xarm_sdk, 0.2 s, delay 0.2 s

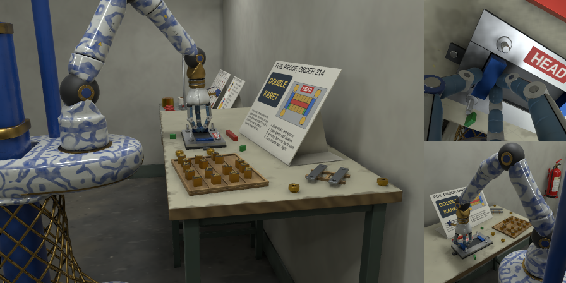R 434 183 35, 5 4 -100, -1 -100 -4, 13, tips 0 -27 146, 7 5 148, -7 5 147. Base. Camera 291 -1189 359, 13 96 -26, 99 -14 -2
arm.set_servo_cartesian([434.3, 182.5, 35.3, -177.9, -2.6, -0.9])
arm.set_gripper_position(79)
arm.move_thumb(0.0, -26.6, 145.8)
arm.move_index(7.4, 4.6, 147.6)
arm.move_middle(-7.0, 4.9, 146.7)
base.move(0.0, 0.0, 0.0)

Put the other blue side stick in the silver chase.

arm.set_servo_cartesian([434.3, 182.7, 32.3, -177.9, -2.6, -0.9])
arm.set_gripper_position(0)
arm.move_thumb(0.0, -16.9, 142.1)
arm.move_index(5.5, -2.1, 145.4)
arm.move_middle(-4.1, -2.0, 143.5)
base.move(-0.1, 0.1, 0.0)
